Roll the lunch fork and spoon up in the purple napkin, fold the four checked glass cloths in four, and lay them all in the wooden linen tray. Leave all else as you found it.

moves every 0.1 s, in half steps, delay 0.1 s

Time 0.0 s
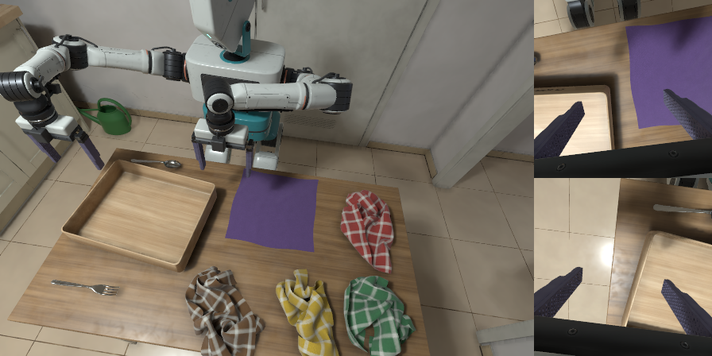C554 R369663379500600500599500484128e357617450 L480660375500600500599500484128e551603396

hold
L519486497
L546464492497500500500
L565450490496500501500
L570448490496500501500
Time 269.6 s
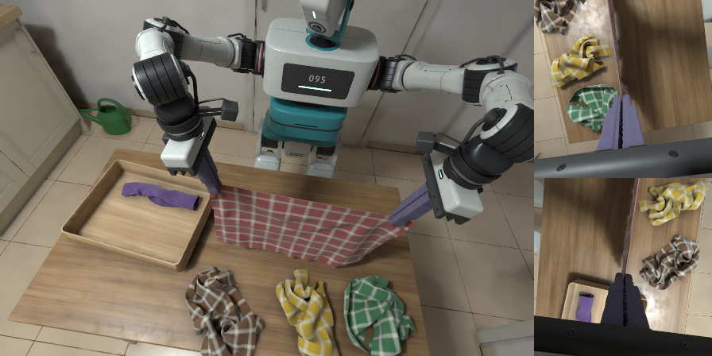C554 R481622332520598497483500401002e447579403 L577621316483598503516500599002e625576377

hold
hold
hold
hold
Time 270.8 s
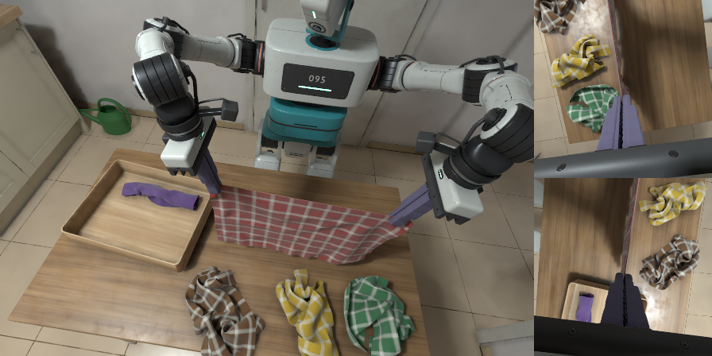C554 R481622332520598497483500401002e447579403 L577621316483598503516500599002e625576377

hold
hold
R501514507 L502514506
R502528514 L503530513
R501532520 L506532519
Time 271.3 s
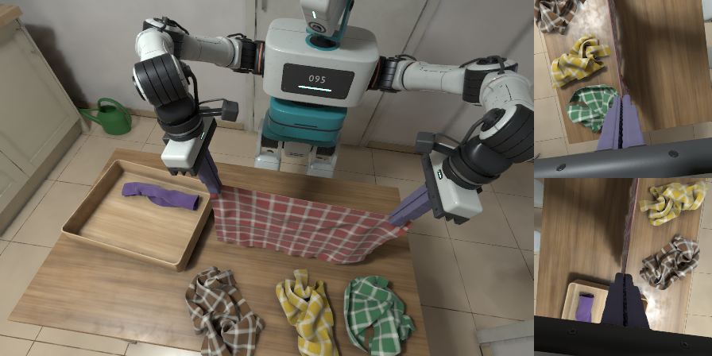C554 R482624333520598497484500401002e445580404 L577624317483598503516500599002e628576377

R502526524 L507526523
R505520530e474500525 L506520529
R506518535 L507518533
R506516537502500499500 L507516536
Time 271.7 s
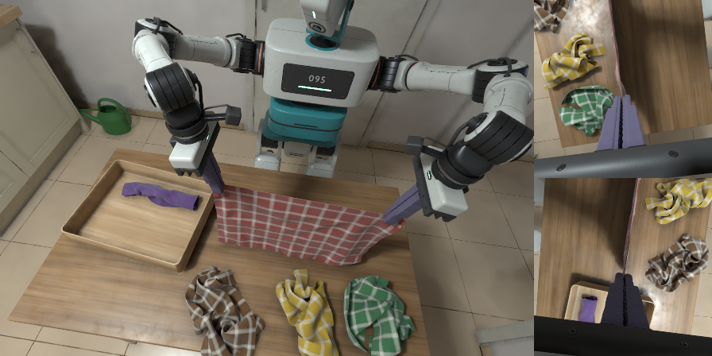C554 R482629338520598497484500401002e440580407 L578629322483599503516500599002e634577379

R506514537 L508514538503500500500e531496518
R507514539504500499500 L508514538
R507514539 L510516539504500499500
R506516537504500499500 L508518538504500499500
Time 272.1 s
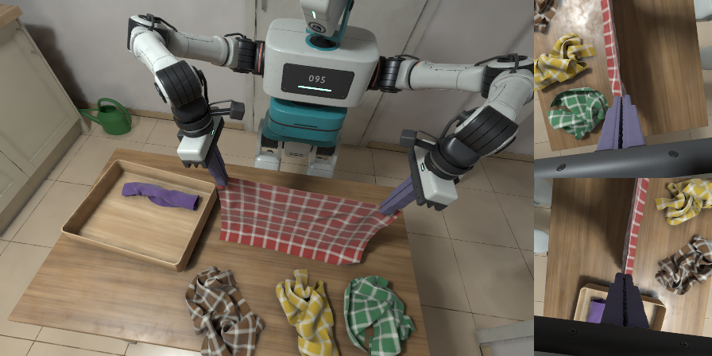C554 R484633347521598499484502401002e434582413 L579632330483598504516499599002e642577383

R506518537504500499500 L508518538504500499500
R506520537504500499500 L507520536504500499500
R506522535 L507522536
R506522535504500499500 L509524535504500499500
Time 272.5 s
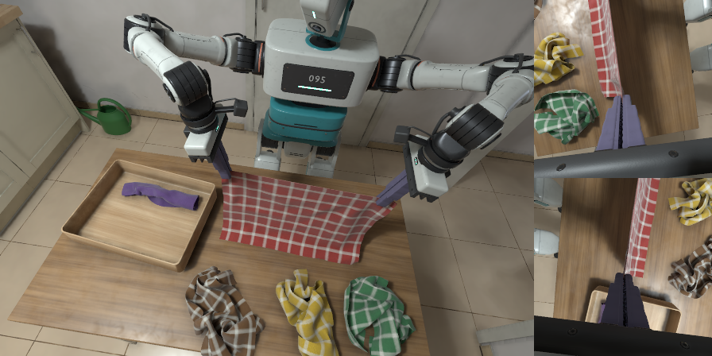C554 R485637354521598501484504401002e430584417 L580637338483598507516496599002e647578385

R506524535 L507524533
R504524533504500499500e486504517 L507524533504500499500
R504524533 L507524533
R506524535503500500500 L507524533503500500500
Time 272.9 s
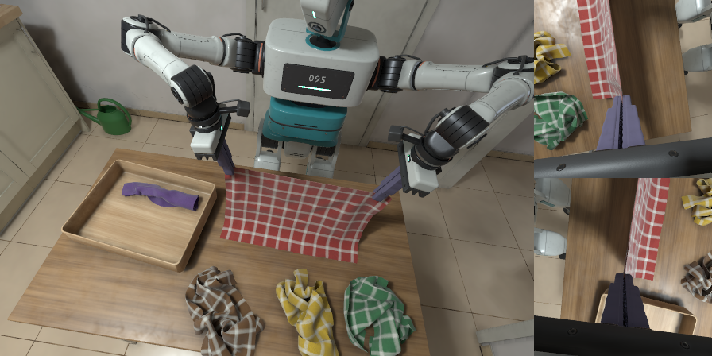C554 R486641361522598503484507402002e428585419 L581641344484598509516494598002e650580386

R506524535504500499500 L507526533504500499500
R506524535504500499500 L507526533e515502511
R506526535 L506526535504500499500
R506526535503500500500 L507524536
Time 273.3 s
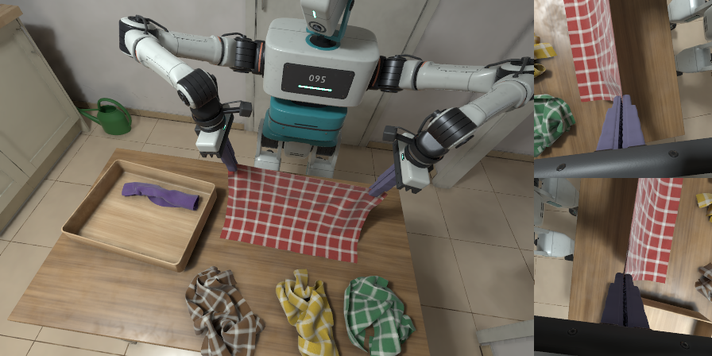C554 R488647369522597505484509402002e424588423 L583647352484598511516492598002e655581389

R504526533506500500500 L507526533504500499500
R506526532507500499500 L506528532504500499500
R505528530 L506528532504500499500
R505528530504500499500 L507528530504500499500
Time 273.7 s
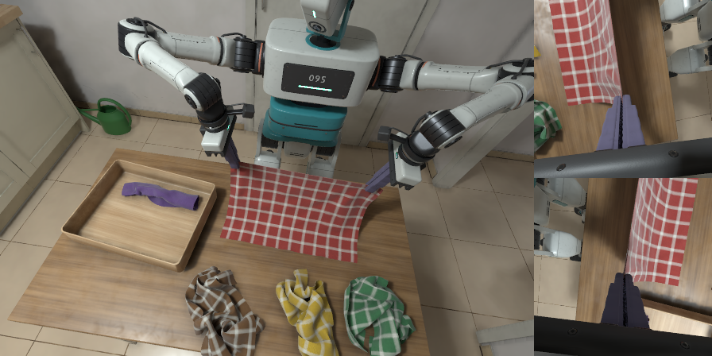C554 R489652374522597508484512402002e423590424 L584652358485598514516489598002e657583390

R504528533504500499500 L506528532504500499500
R506528532506500500500 L506530532506500498500
R506528532506500500500 L506530532506500498500
R505528530506500498500e493506511 L507530530504500499500
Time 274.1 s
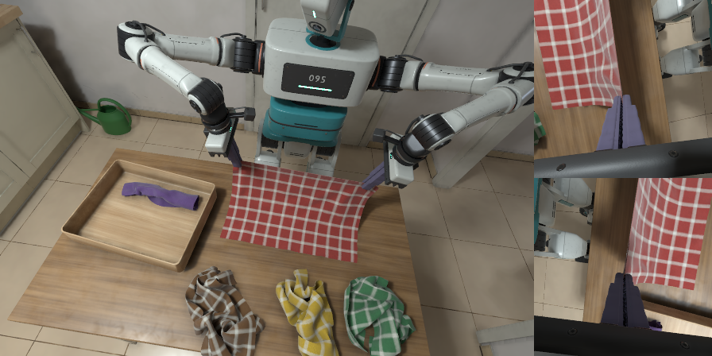C554 R490658381523597511484515402002e421593426 L585658365485598517516486598002e659586391

R505528530506500498500 L507528530504500499500
R505528530504500499500 L506528532506500500500e508506506
R504530533506500500500 L505528530506500500500
R506528532 L506528529504500499500
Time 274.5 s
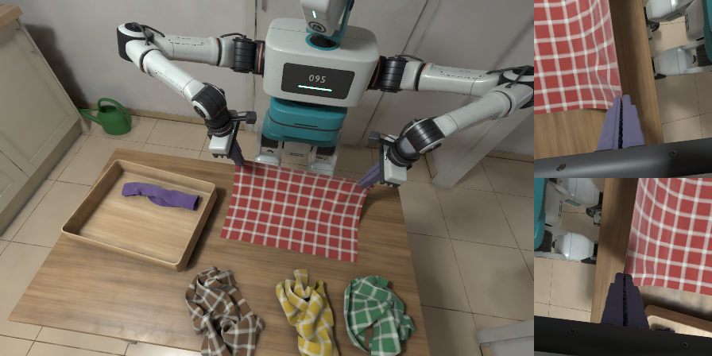C554 R491666388524596514484518403002e419596429 L586666372485597520516482597002e662588392

R505526527504500499500 L506528529504500499500
R503516519 L504516520
L502504509502500499500
R500500503 L501500502
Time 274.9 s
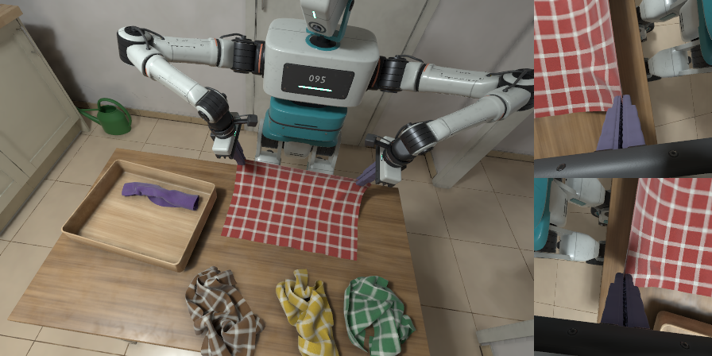C554 R492670392524596517484521403002e418597430 L587670376486596522516480597002e663590392

hold
hold
R499496483503500500500 L499498483504500502500
R496494464506500500500 L499494464505500503500
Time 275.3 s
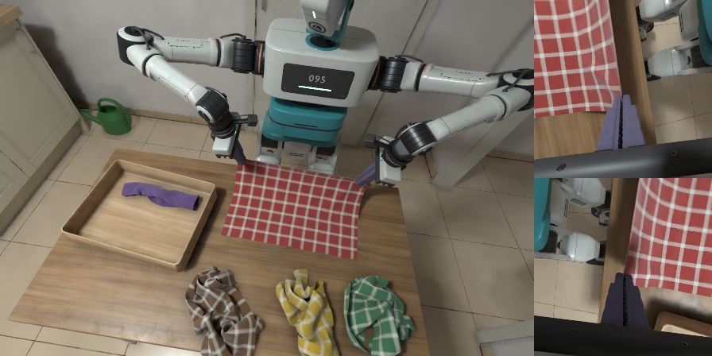C554 R491669391524595517484521404002e419597428 L587670375485596523516479596002e662590392

R495494457507500499500 L498494457507500502500
R492496460507500499500 L496494459507498502500
R492496460504500499500 L495494460506498500500
R492496460504500499500e518492472 L495496460504500499500
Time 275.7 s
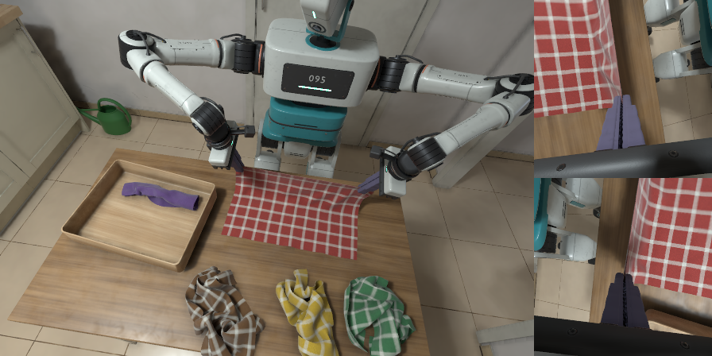C554 R490668383525594522484526405002e422596423 L586668367483595528515474595002e660591389

R492498460506500500500e519490470 L495498457504500499500
R492498460506502500500 L495500457504500499500
R491504458 L495504460504500499500
R491508458504500499500 L495506460504500499500
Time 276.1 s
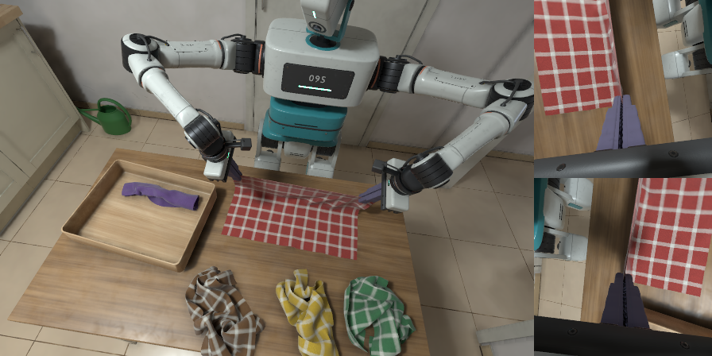C554 R489668373526593525484530406002e427595415 L584668357484593532516470594002e652592382

R492510460 L493508458503500497500e464502476
R492512460504500502500 L493512458503500497500e464504476
R492514462506500500500 L495516460504500499500e466512476
R492518462 L496518461504500499500e466516476
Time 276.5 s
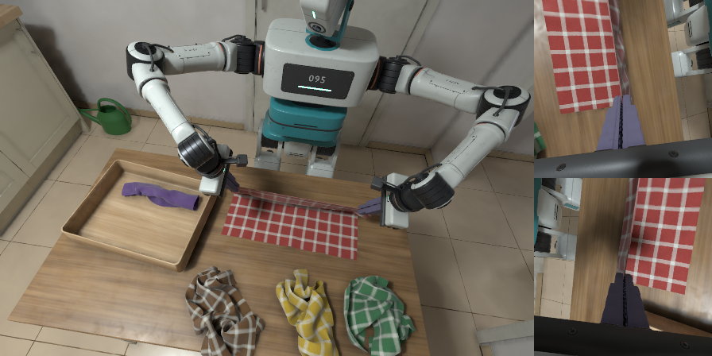C554 R487671364526592529484534407002e432597408 L583670348484592536516467593002e644593376

R490520464503500500500 L496520464504500499500e466516479
R491522465506500500500 L496522464503500497500
R493526467 L497526466503500497500
R494528468503500500500 L496528467504500499500
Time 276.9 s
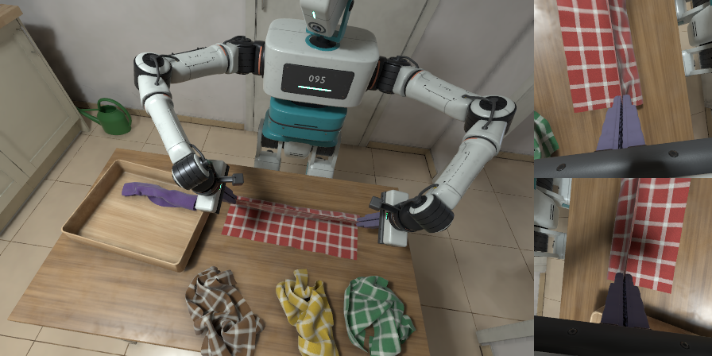C554 R486675356527591533485537409002e437601401 L581675340485591539515463592002e637598371

R493530470504500499500 L497530469504500499500
R492532472506500500500 L497532471503500497500
R494534474506500500500 L498534473503500497500
R495536475504500499500 L499534474504500499500
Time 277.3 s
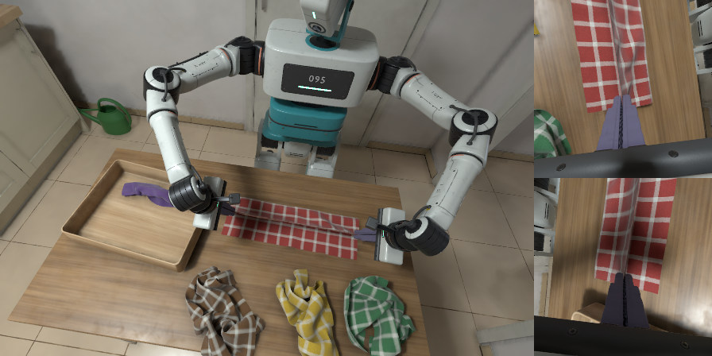C554 R485681351527589536485541410002e441605397 L580681334486590542515460590002e630602368

R495536478506500500500 L499536477506500498500
R494536481506500500500 L497538479506500498500
R494538481506500500500 L499538480507500496500
R496536483507500499500 L499536483506500498500
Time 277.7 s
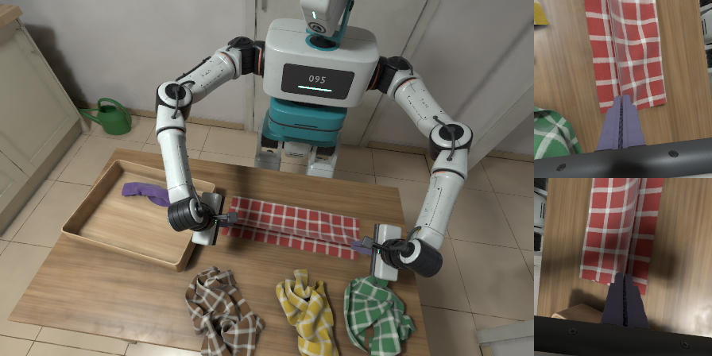C554 R484690345529587540485546412002e451614390 L580690329486587547514455588002e617614364

R497524490 L499522490503500497500
R497508497
hold
hold
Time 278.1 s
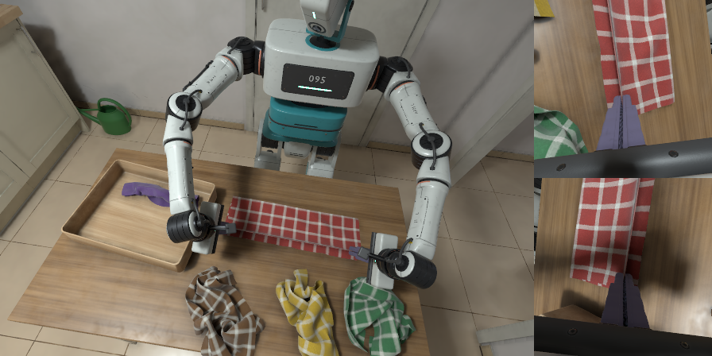C554 R484693344529586542486547413002e454617388 L579693328487587548514453587002e612618364

hold
R497500500501500502510 L503500500500500500510
hold
R498500501
hold
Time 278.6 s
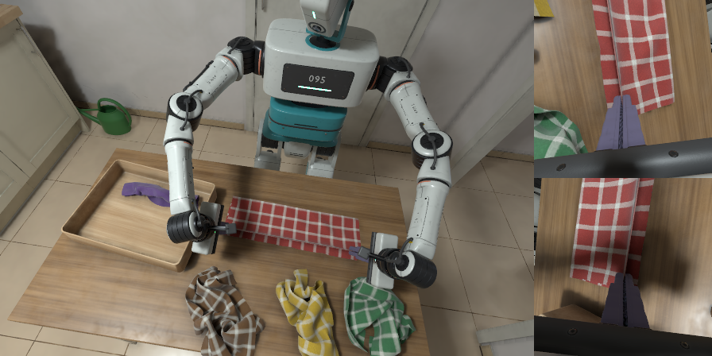C554 R484693344528586542485548413006e455617387 L580693328487587548514453587006e613617364

hold
hold
R502498499497500500500 L499498498
R499490493493500501500 L498490491496500501500
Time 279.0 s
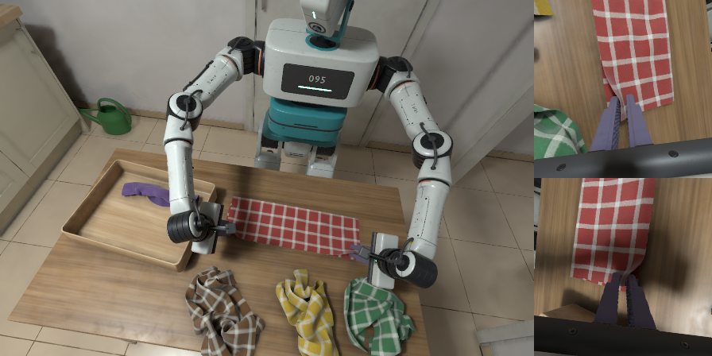C554 R484693344528586542485547413012e454616388 L580693327487587548514453587012e612617364

R497482487488500502500 L497482487488500502500
R498478486487500503500 L498480486486500502500
R498478486487500503500e483470511 L497478487487500503500
R495480485487500500500e482474513 L495478485487500503500
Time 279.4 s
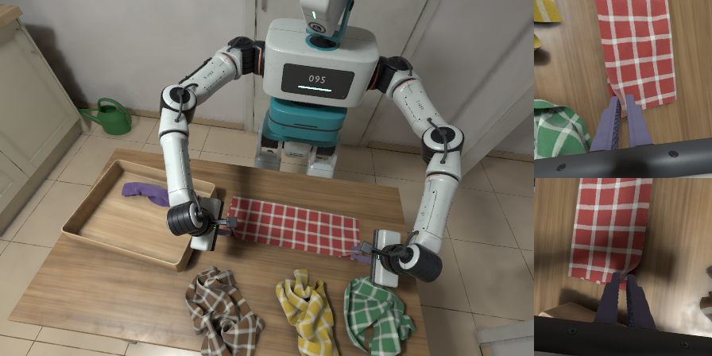C554 R483689341526590534484538409012e450611390 L579689325486590540515462591012e618611365

R500480487488502502504e485478510 L498480486487500503500
R509476492492512509500e488468513 L502480490490498506500
R518472500495522515508e491464508 L505480496494498508504
R522470505497526515500 L506478498494498508500
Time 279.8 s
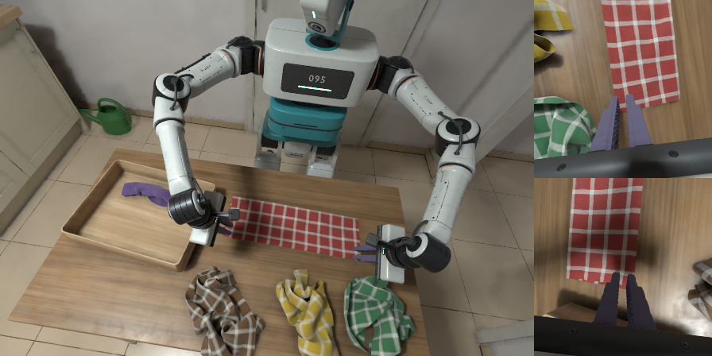C554 R485683339523594525474531408020e448604392 L579684322482593533515470594012e625606366

R524472506499528517504 L506478498494498508505
R525474505499528517500 L506478498495498510500
R528476505497526515503 L507480499495498510500
R531482505499528511500 L509480498495498510500
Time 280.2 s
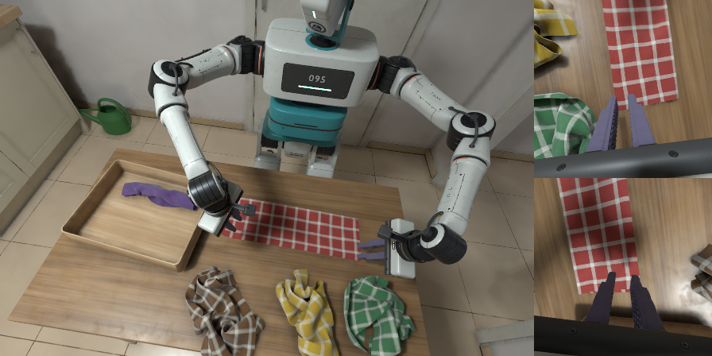C554 R491678341515597519452524416027e448597394 L581679322475593528516475596017e632604368

R532488507499530508500 L506480498497498508504
R536492506498530507500 L506482498497498508500
R539494506498530507504 L507480499495498510500e526486512
R541496508498530507500 L508480501495498510500
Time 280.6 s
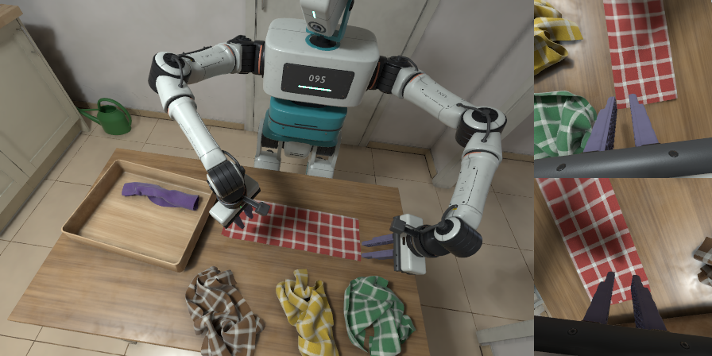C554 R499676342513598515433520429031e450593394 L582675321469592524516480597021e638601371

R541498508498530507503 L508482501495500510500
R539502506498530504500 L508482501495500510500
R539500506498532504500e521476497 L508482501495500510503
R541500508498532507500e526474496 L507484502497500508500
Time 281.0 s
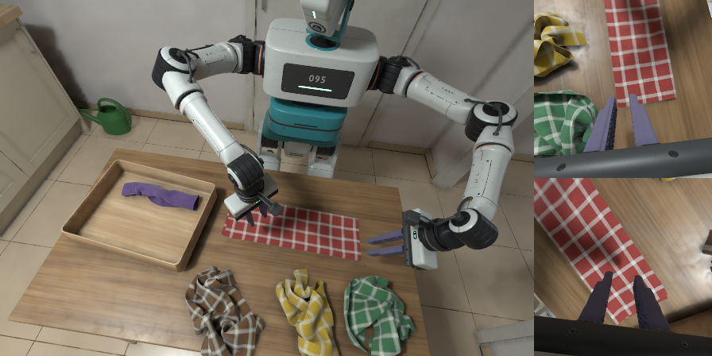C554 R508676344512599510417516447034e454588393 L584671322462590520517485597021e644600374

R541500508498530507504e527480495 L507484502497498508504
R541500508497530505500 L508482501495498510500
R541498508497532505503 L508482501495500510505
R541500508497532505500 L508482501495500510500
